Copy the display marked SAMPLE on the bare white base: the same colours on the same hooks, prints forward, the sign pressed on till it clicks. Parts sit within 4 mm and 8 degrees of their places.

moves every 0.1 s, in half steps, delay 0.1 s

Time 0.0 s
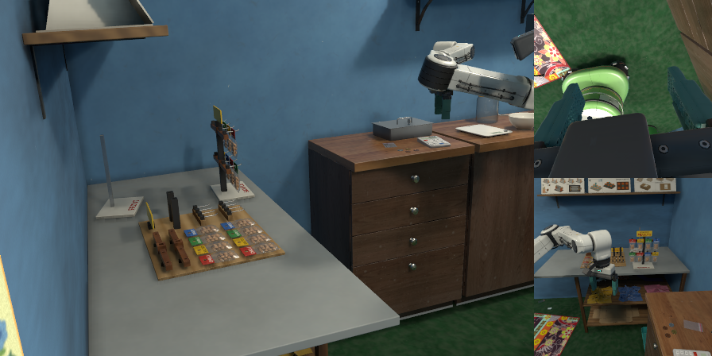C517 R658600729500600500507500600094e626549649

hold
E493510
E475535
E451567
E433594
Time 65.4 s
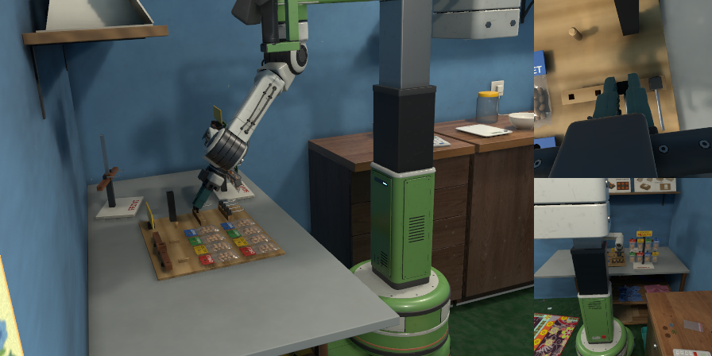C517 R428654673445581480466501594013e464589603

R453412517498510512500e466468501
R445404520497512514500e460464503
R440400522498512512500e457460505
R436402524498512512500e455458507
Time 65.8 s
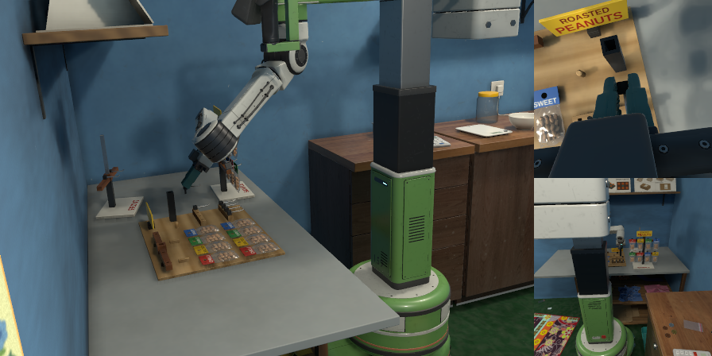C517 R418635676437576483473499596013e458583603

R433410531497512510500e452460515
R428420540498512505500e448462527
R422438553499510498500e446468541
R420460564500508489500e445478557
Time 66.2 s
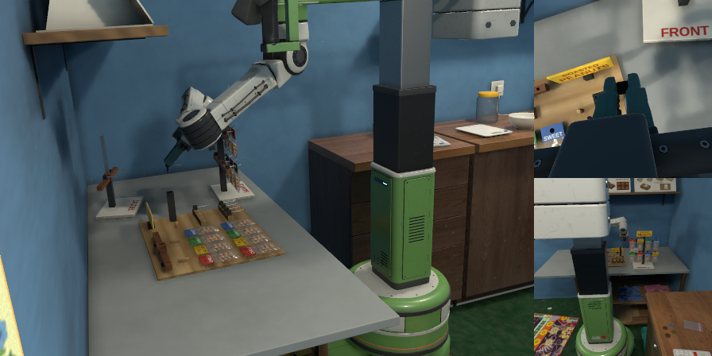C517 R403616684433573488482500598013e447574606

R420486573501506482500e447484571
R424508578501504476500e449490581
R429524580500502474500e454494590
R431534581500502474500e460498594
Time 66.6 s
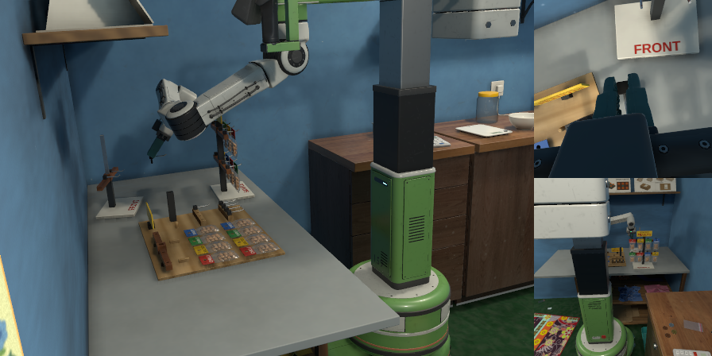C517 R386615699444582490485502599013e436570621

R429534580502502478500e465494596
R424530578502504484500e470488596
R419522578501504491500
R416514575502506499500
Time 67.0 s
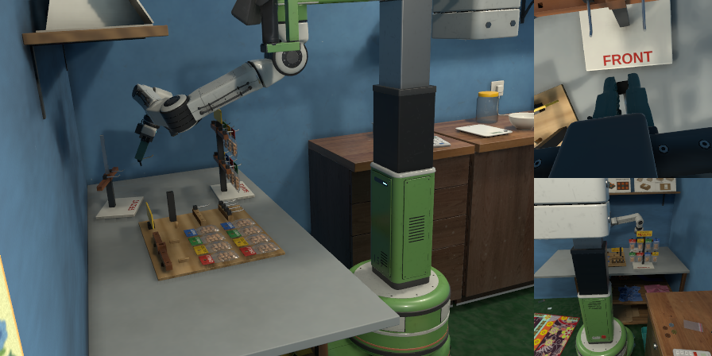C517 R370621717457590491487504599013e428568642

R411506573501508508500
R405498569500508517500
R410494564501508523500
R418492553502510525500e499474567
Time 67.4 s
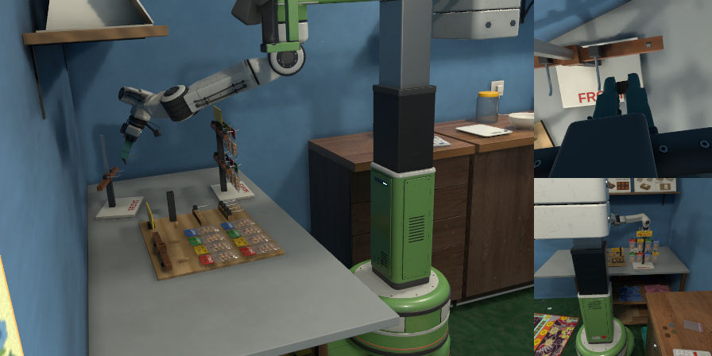C517 R351622733452587494492503600013e424564664

R441504535502508521500
R467520515501504513500
R490528502
R497516499
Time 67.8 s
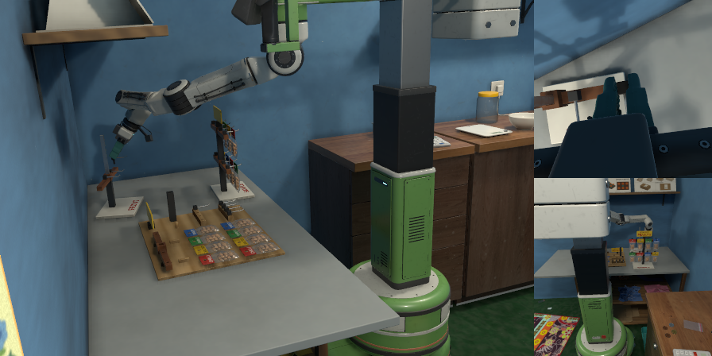C517 R341624739442581497496501600013e425561676

hold
hold
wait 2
R500506500
R500514500
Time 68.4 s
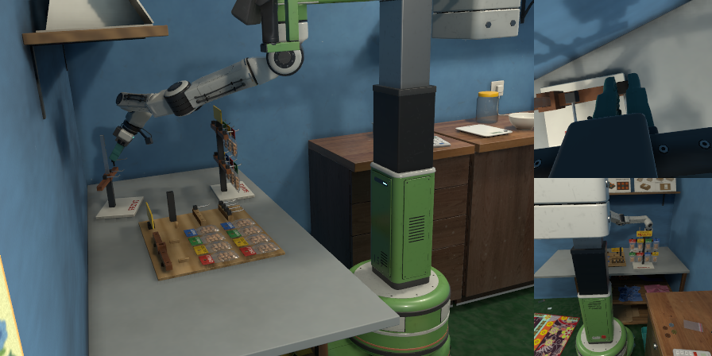C517 R341625739441581497496501600013e425562676

R500518500
R499518498
R497520499
R499524498502500499500
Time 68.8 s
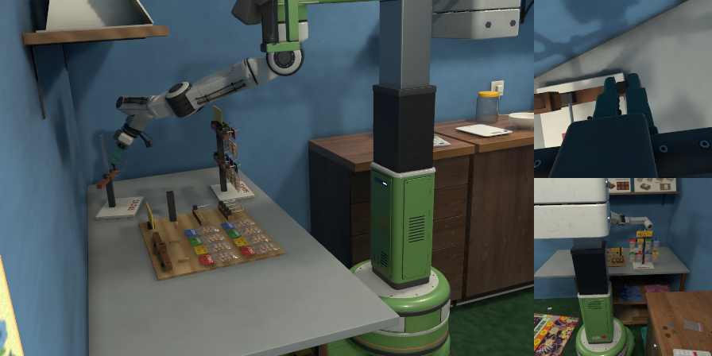C517 R340628739441581497496501600013e426563677

R502522499
R501520497
hold
hold
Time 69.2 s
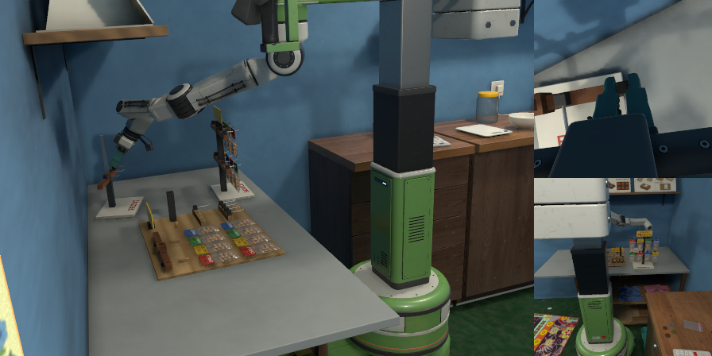C517 R340632739442581498496500600013e427564678

R499500498498500501511
hold
hold
hold
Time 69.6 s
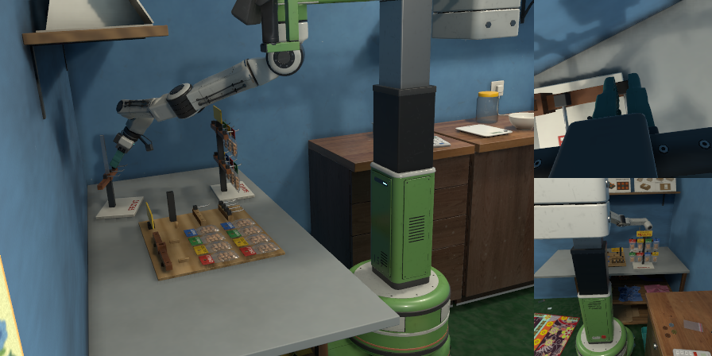C517 R340632739441581497496501600018e427564678

hold
hold
R503496501
R513480501
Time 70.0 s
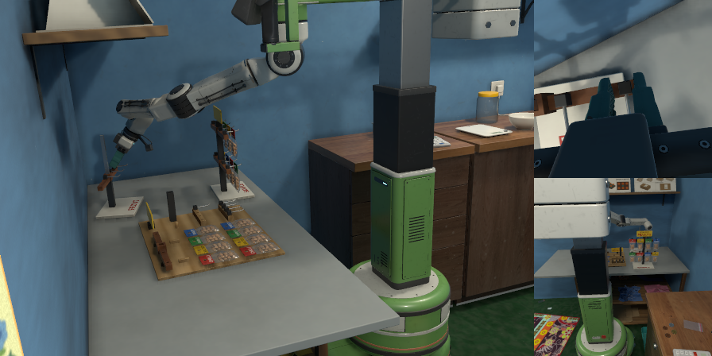C517 R340632739441581497496501600024e427564678

R527464498502498499500
R548456485501494497500
R568458471501492493500e491500428
R584458457501490491500e494502421
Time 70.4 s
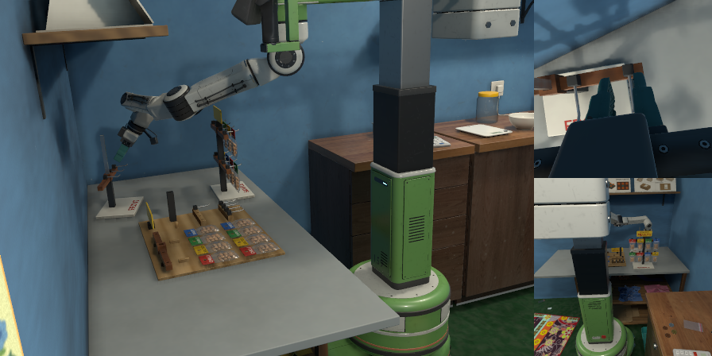C517 R348624737442582496494500600024e425565671

R592460450501488491500e498504421
R598468448502486488500e504510425
R601476444501488487500e510514429
R600486443501492487500e515518431
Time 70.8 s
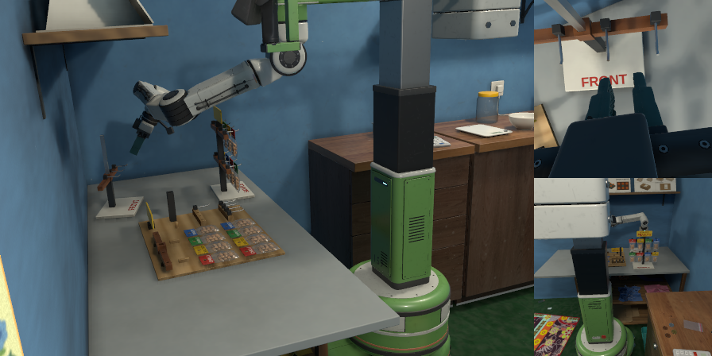C517 R368617726448585493485499599024e425566654

R601498440500496485500e522524431
R598514439500500483500e528530430
R596526438500502483500e534534430
R591538437500506483500e541538430
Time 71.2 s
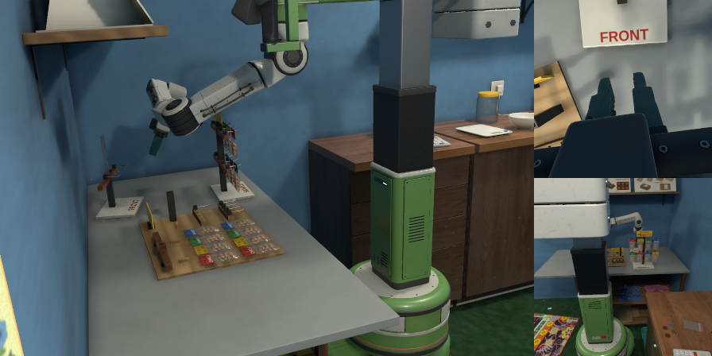C517 R388617714457590493484500599024e430571638

R589548438500508483500e547540429
R586554440502510484500e553538429
R584556440500510485500e559536431
R586554440501506487500e562532434
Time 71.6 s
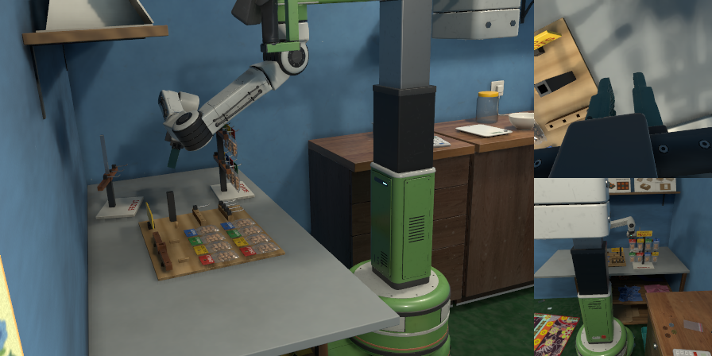C517 R407628700467594496490501600024e440579623

R586550441500502489500e563528436
R588544441500498494500e566524439
R588540441499494496500e569518440
R592534439499490498500e570514444
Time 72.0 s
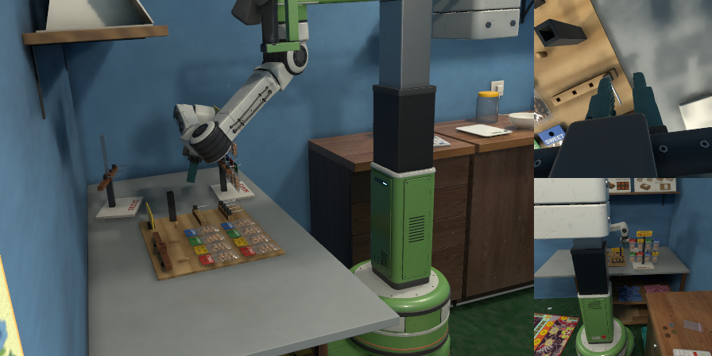C517 R425638687473596497491501600024e453585609

R593530441498486501500e571510446
R595524440499482503500e572506449
R593520443499478507500e569500453
R590518444497478508500
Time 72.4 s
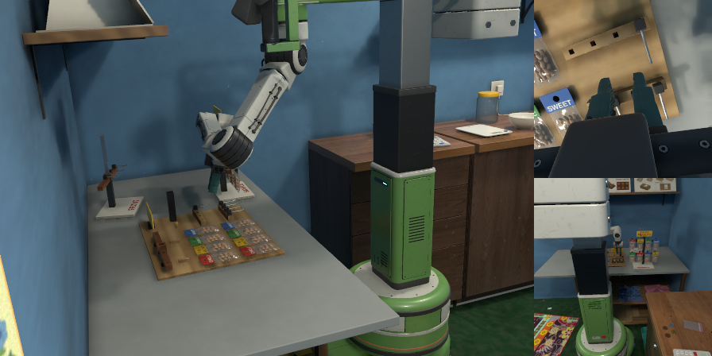C517 R445644675471596493480501598024e469587597

R580520448497480508500
R550528463498486505500
R520532479499492503500
R503522490
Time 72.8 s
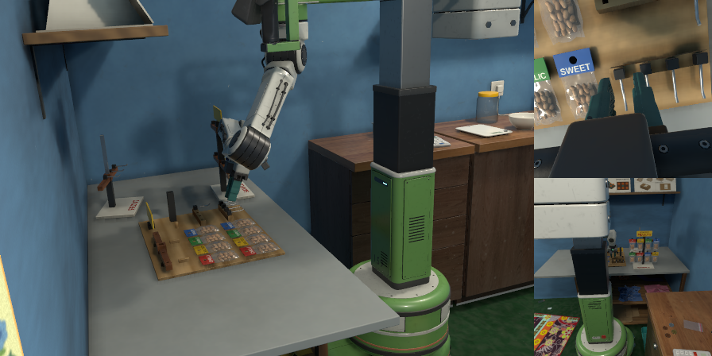C517 R459649666467594488468501595024e481586590

R500508496
hold
hold
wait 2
R495516498502498499500
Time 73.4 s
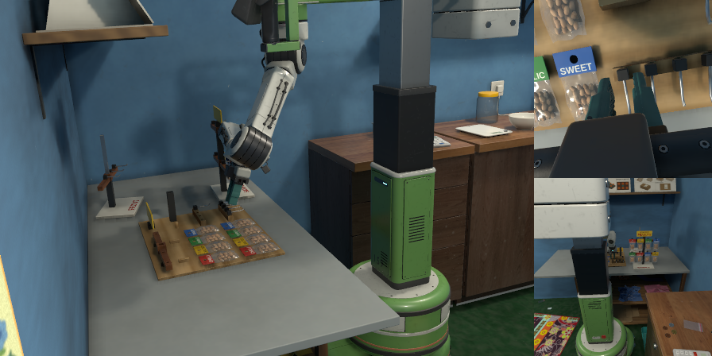C517 R459651665467594488467501594024e483586589

R490534496
R487540494
R488534496
R492518497
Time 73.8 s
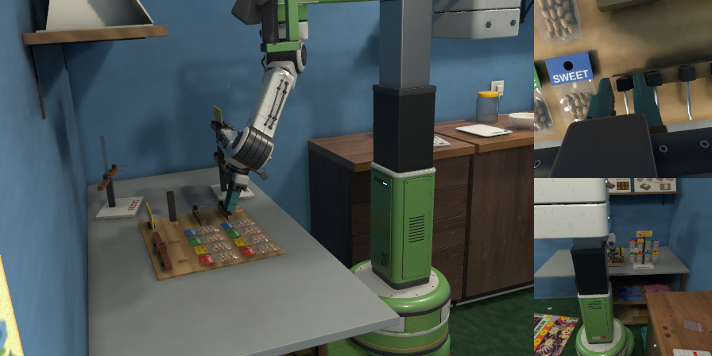C517 R457658664468594488466500594024e483586589

R497506499
hold
hold
R500498500500500500484
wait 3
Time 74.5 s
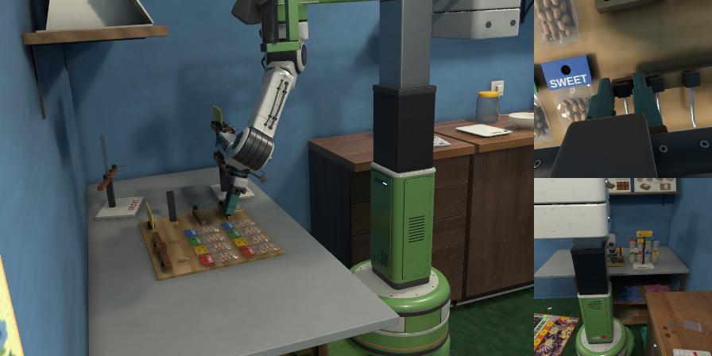C517 R456660663468594488466500594024e484587589

hold
hold
hold
hold
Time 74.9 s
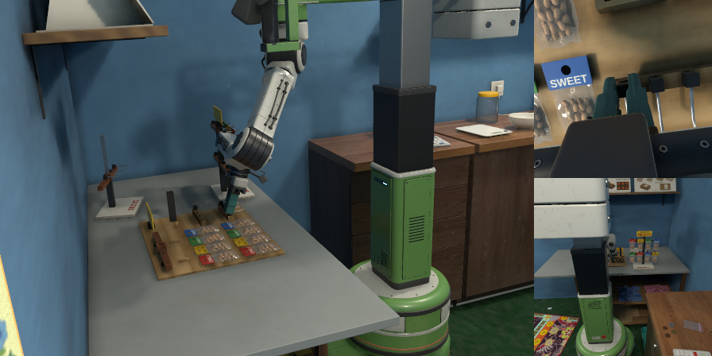C517 R456659663468594488466500594013e484587589

R500496500
R500478500
R494460502
R472448511500504500500e473490502
R444442522500508500500
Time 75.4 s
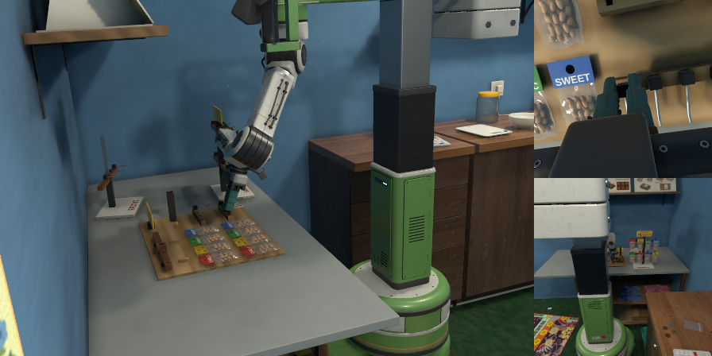C517 R456655663468594488466501594013e483586589

R427440527500510500500
R418438531500512500500
R413440531500512500500
R411444530501510502500e435478526
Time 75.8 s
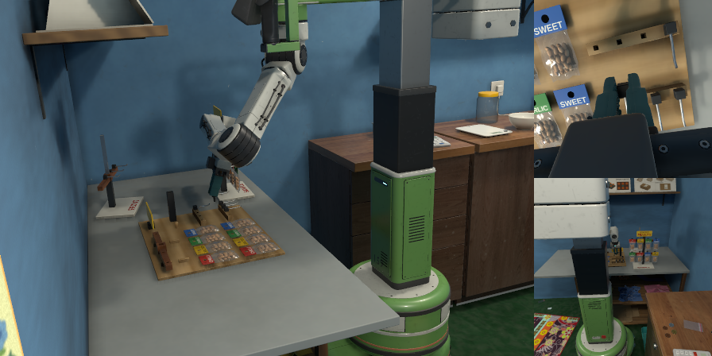C517 R442642669468594490473501596013e473584592

R408450528501510502500
R403456526501510502500
R397466522500508500500
R395474518498506501500
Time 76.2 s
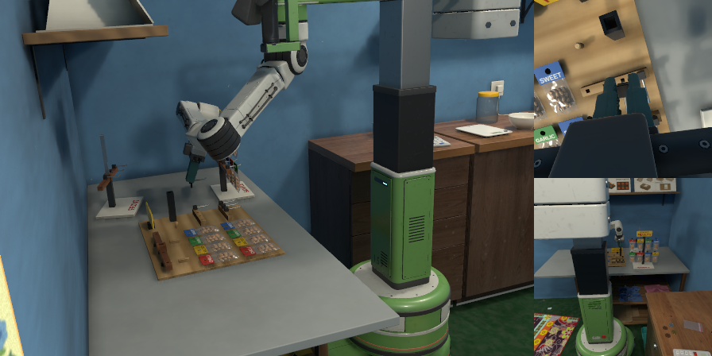C517 R422632675467594493480500598013e459579598

R394484515501504502500e452474530
R393492513501504502500e456474529
R389500508e459480532
R390506505e461484537
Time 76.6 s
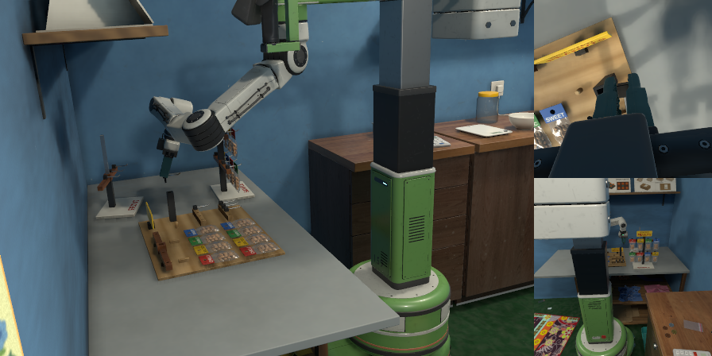C517 R399628678467594494484501599013e449574605

R392506505e462484539
R390502505501502502500e461482544
R391496507501504502500e460478546
R393488508499506503500e459472549
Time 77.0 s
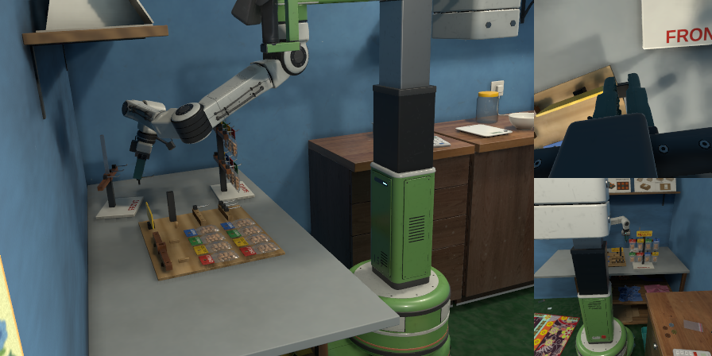C517 R375629680467594494485501599013e440570614

R393478508499510503500e459468553
R398470509501510502500e460466555
R411472510501510502500e465468553
R430482509499510503500
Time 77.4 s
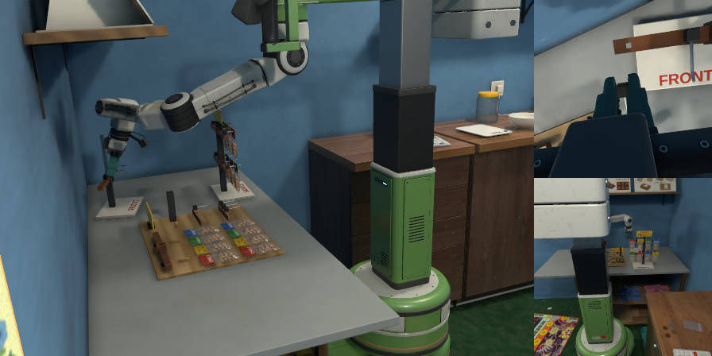C517 R353624682467594496491501600013e431564626

R458504504
R482524499
R497522497
hold
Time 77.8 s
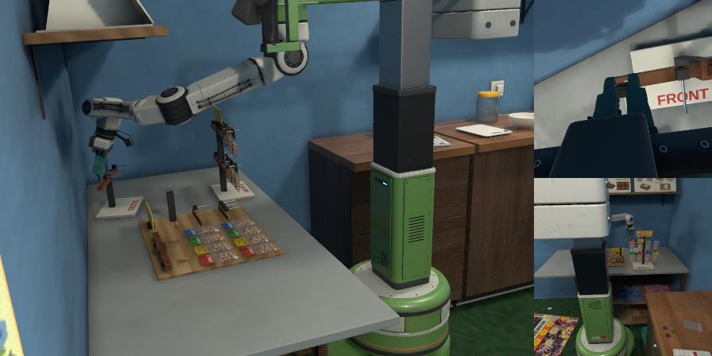C517 R343624684466594498495501600013e427562633

hold
hold
R504506500
R507508501
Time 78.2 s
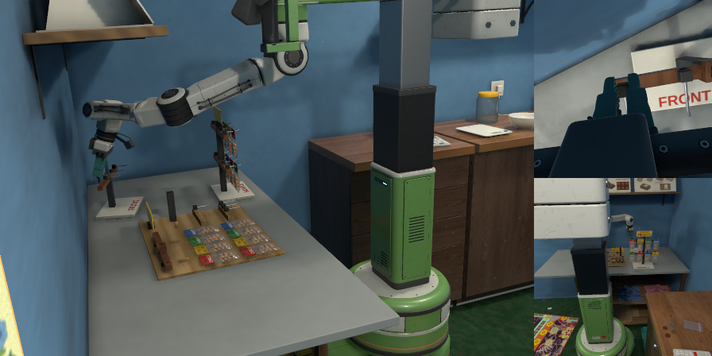C517 R343625684466594497495501600013e427562633

R505506502
hold
hold
hold
R500506500
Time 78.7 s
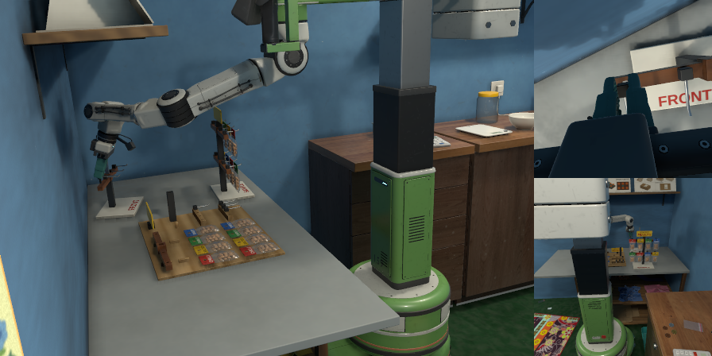C517 R344627684466594497495501600013e428563633

R500512500
R500516500
R500516500
R497520499500498500500
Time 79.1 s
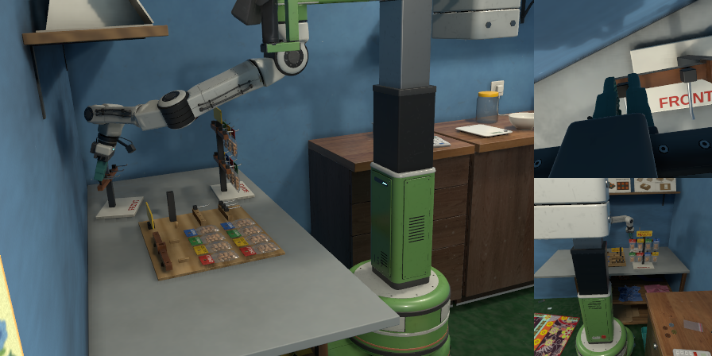C517 R344629684466594497495501600013e428564634

R496520500
R498512501500498500500
hold
hold
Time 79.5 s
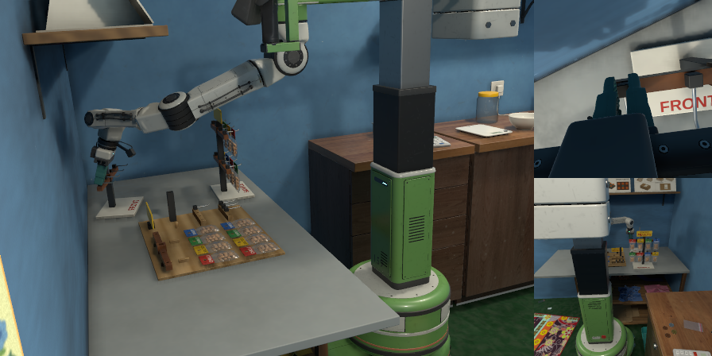C517 R343633684466594497494501600013e428566635

R500500500500500500540
R499500498500500500540
R500500500500500500540
R502498499500500500540
R502498499500500500540
R500500500500500500537
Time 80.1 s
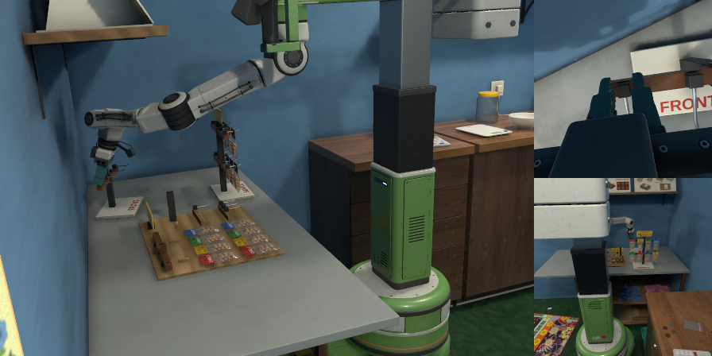C517 R343633684466594497494501600026e428566635

hold
hold
hold
hold
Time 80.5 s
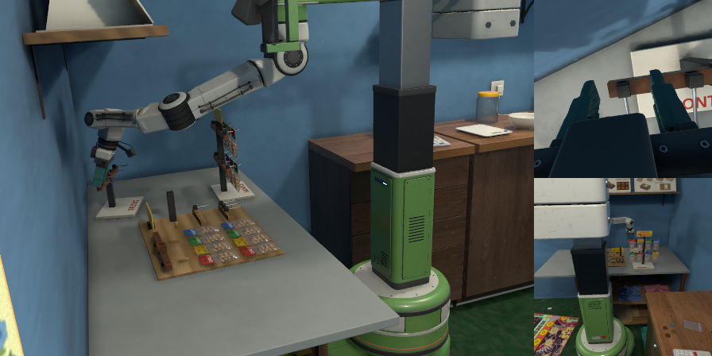C517 R343633684466594497494501600062e428566635

R502496499
R508478499
R516462496
R536462481502498495500e510486455
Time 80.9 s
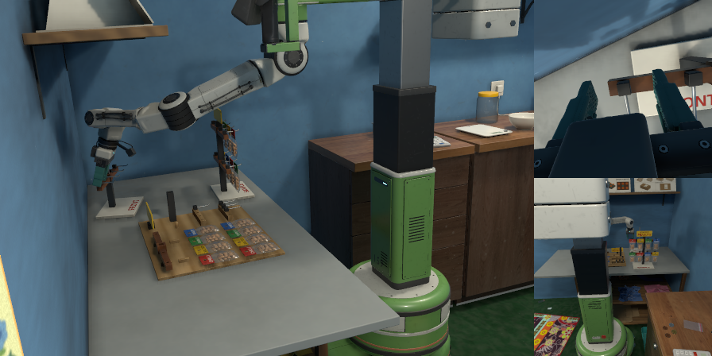C517 R344631684466594497494501600063e428565634

R558470462502496488500
R575478444502496484500
R584484436504496483500
R589488432505496481500e548510420
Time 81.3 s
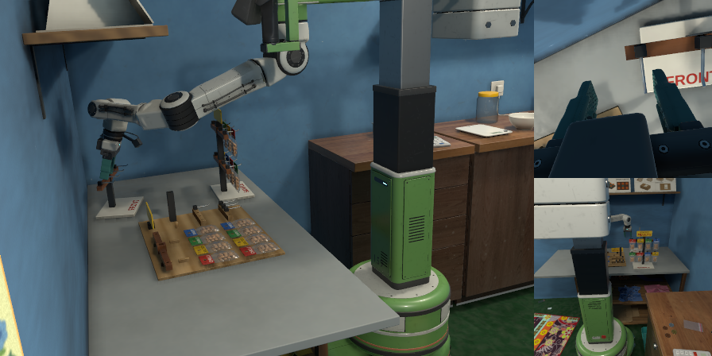C517 R355624676472596497492500600063e432564622

R591488431505496481500e549506424
R591490431503494480500e553508429
R591496431503494480500e556512436
R592504435504496479500e560514441
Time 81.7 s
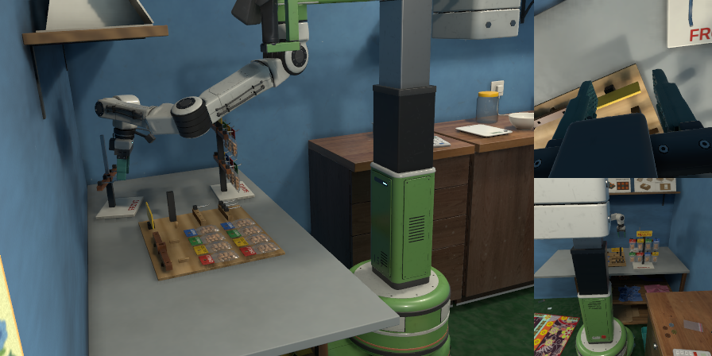C517 R374622662484599500488498599063e443566606

R592512435504496479500e564518446
R593520437503494480500e567522452
R592524439503494480500e570522455
R591532442504496479500e572524460
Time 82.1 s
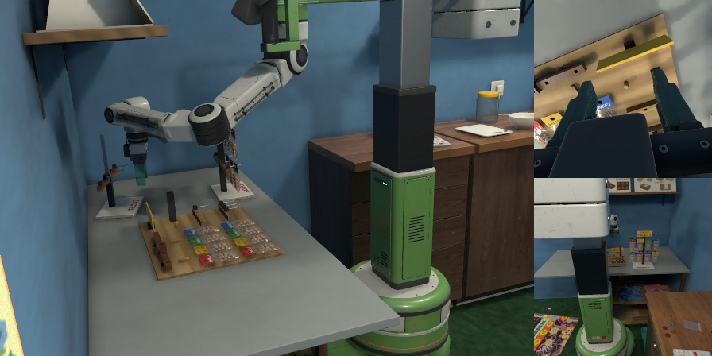C517 R393624648498600502484498599063e457570594

R589538443505496481500e575524466
R590542444503494481500e576524469
R589542447503494480500e574522475
R589542447503496480500e573518477
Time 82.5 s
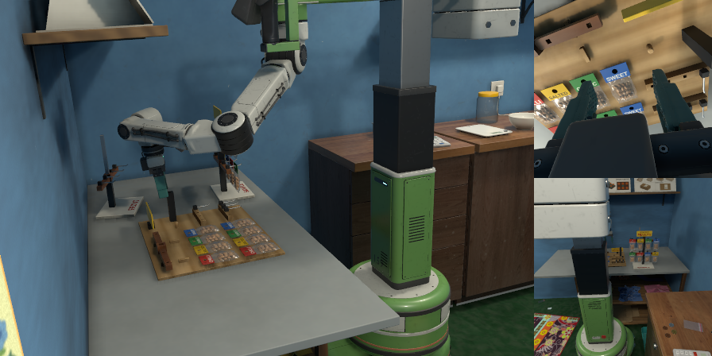C517 R412632636511599505480497598063e473575586

R589540447505496481500e575514478
R590538444505494481500
R590534444503494481500
R592530444503496480500
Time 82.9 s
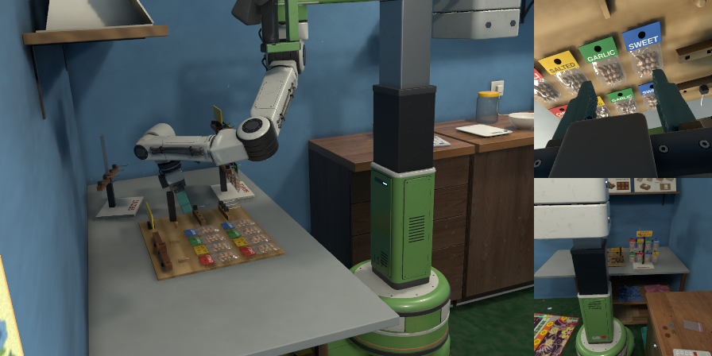C517 R431640624525596509476497597063e490579581

R592526444503496480500e563482479
R591522442503496480500e558464472
R590518440503494481500e558470479
R593516441505494481500e562482488
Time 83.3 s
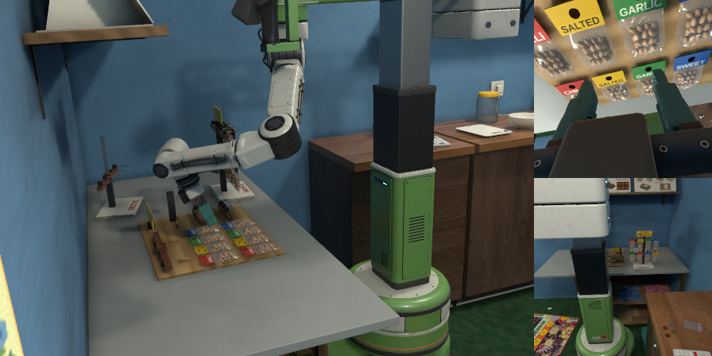C517 R451646612538592512473499596063e504576577

R593516441505496481500
R586518446503496481500
R576524452502496484500
R549530467502498488500
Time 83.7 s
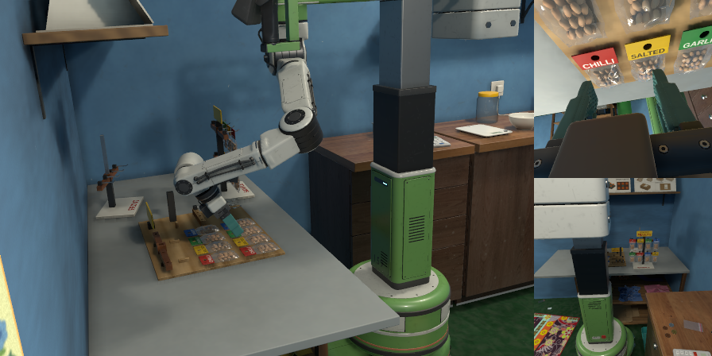C517 R470650600549585517469499595063e517572575

R524532484500498494500
R507520495
R502506499
hold
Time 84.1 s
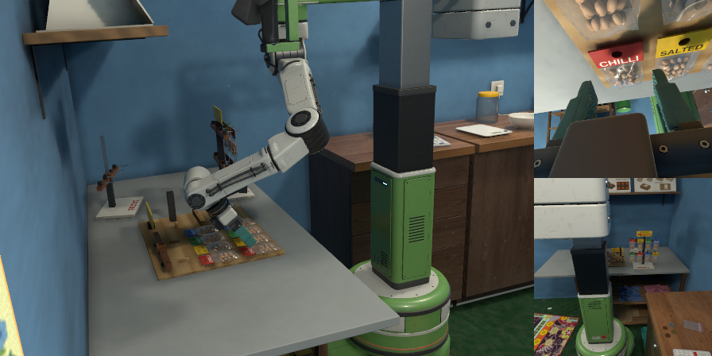C517 R477656595554582519467500594063e520574576

hold
hold
R502516499
R504534499502500499500
R503538501
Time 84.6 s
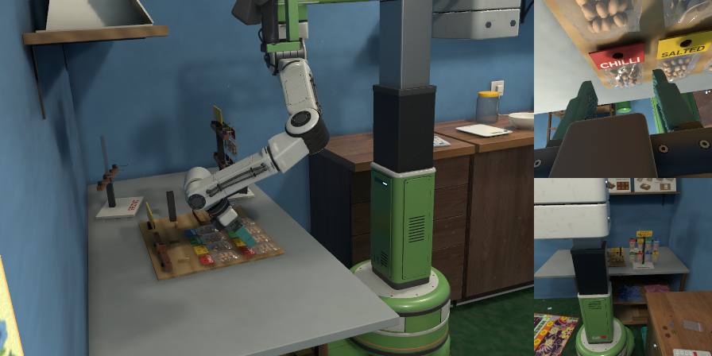C517 R477657595554582518467501594063e520574576

R501532502
R500520500
hold
hold
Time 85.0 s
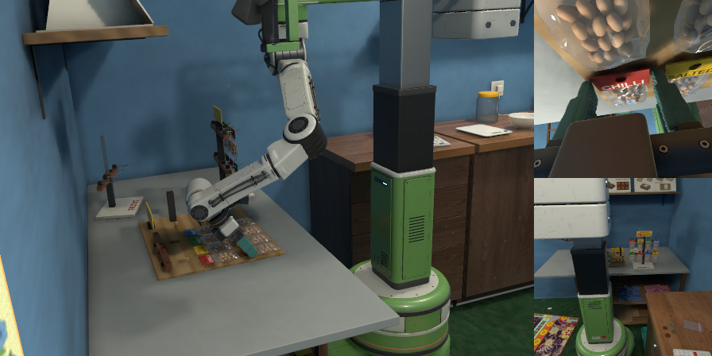C517 R478664595554582519467500594063e519578578

hold
R502500499500500500487
hold
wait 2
R499500503
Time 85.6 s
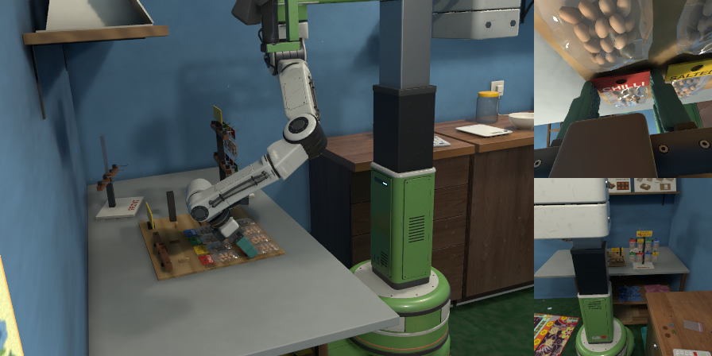C517 R478664595554582519467500594056e519578578

hold
R498488501499500503500
R494466500500500504500e508478488
R482438499498502512500
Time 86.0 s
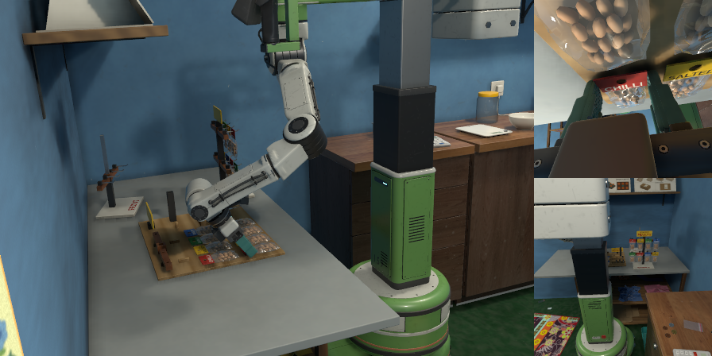C517 R477663595554582519467500594052e519578578

R464418497496504521500
R453404502494504528500
R447402506496504532500
R441404515494506533500
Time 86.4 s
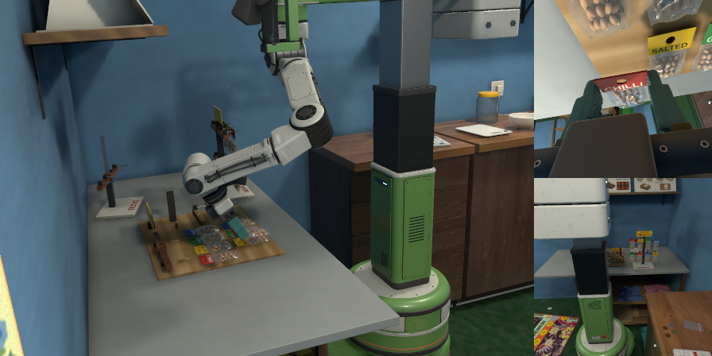C517 R471647595542590515470498595052e524569574

R437406525494506533500e501464487
R432412540496506532500
R430420550496506532500
R430430561496508532500
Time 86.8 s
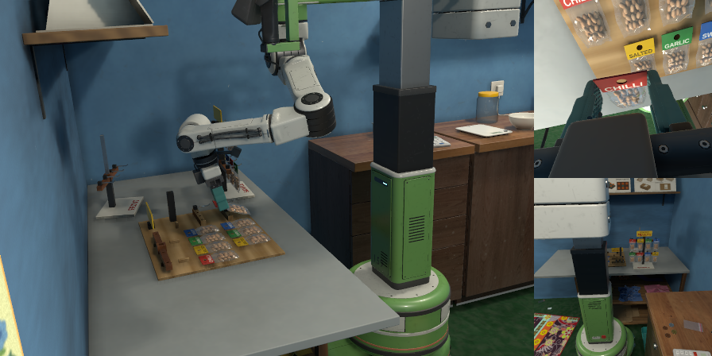C517 R457627600520598509474496597052e525562571

R430440571497508529500
R429452580496508527500
R432462588497508525500e423506501
R434472593498508522500e413508505
